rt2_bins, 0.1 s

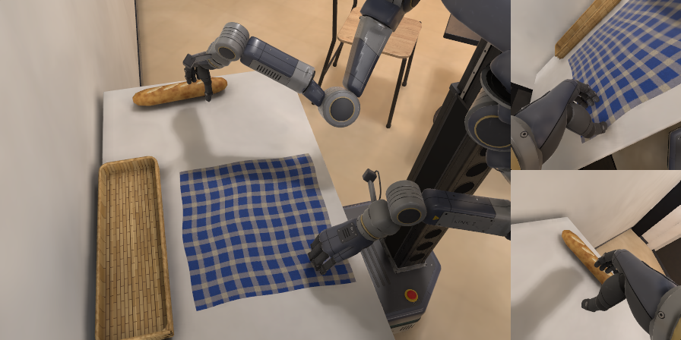R 554 -311 102, 13 4 -99, 40 -91 2, 74, tips 15 2 125, 21 91 125, 4 92 125, -13 92 121, -28 93 108. L 338 224 15, 0 0 -100, -100 5 0, 45, tips 15 -17 125, 21 -77 125, 4 -76 125, -12 -78 122, -27 -80 109. Base. Camera 606 608 904, -14 -59 -79, -97 23 0

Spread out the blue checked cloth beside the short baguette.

0 138 116 129 130 127 114 58 128 128 128 128 128 128 128 128 128 128 128 128 128 128 128 128 128 128 128 128 128 135 128 128 128 128 128 128 128 128 128 128 128 128 128 128 128 128 128 128
